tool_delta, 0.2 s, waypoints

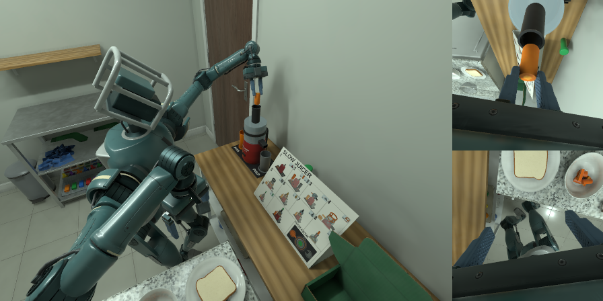R -117 534 347, 0 100 -1, -61 0 -80, 110. L 137 503 1026, 11 86 -50, 97 1 23, 25. Base. Camera 939, -2 65 76, 100 4 0

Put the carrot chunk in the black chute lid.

R500500500 L506499509500499501494 B500500500
